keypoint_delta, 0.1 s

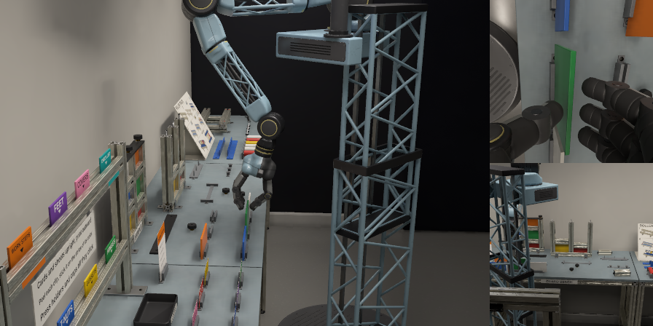R 15 720 1962, -27 96 1, -96 -27 5, 17, tips 0 -21 176, 30 19 178, 0 19 178, -30 19 178. Base. Camera 1621, 0 28 96, 100 -1 0

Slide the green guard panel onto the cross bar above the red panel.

R500518501495499500504502499t500501500i500499500m500499500r500500500 B500500500
